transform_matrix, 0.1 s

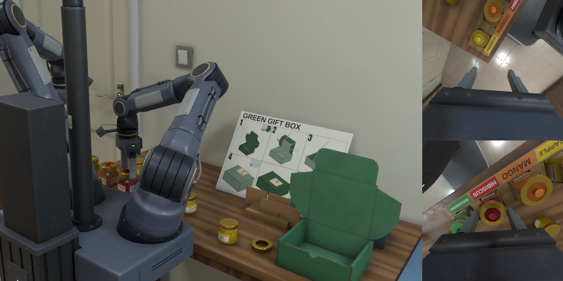R 305 182 101, 0 0 -100, 42 91 0, 65. L 230 400 241, 0 0 -100, -89 -45 0, 70. Base. Camera -708 -857 686, 78 54 -31, 58 -81 4
right matrix: -0.905 0.424 -0.001 0.305 0.424 0.905 -0.004 0.182 -0.001 -0.004 -1.000 0.101; gripper: 0.065
left matrix: 0.452 -0.892 0.002 0.230 -0.892 -0.452 0.000 0.400 0.001 -0.002 -1.000 0.241; gripper: 0.070
base: 0.000 0.000 0.000

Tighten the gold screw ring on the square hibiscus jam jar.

right matrix: -0.945 0.328 0.000 0.305 0.328 0.945 -0.003 0.182 -0.001 -0.003 -1.000 0.101
left matrix: 0.452 -0.892 0.002 0.230 -0.892 -0.452 0.001 0.400 0.000 -0.002 -1.000 0.241
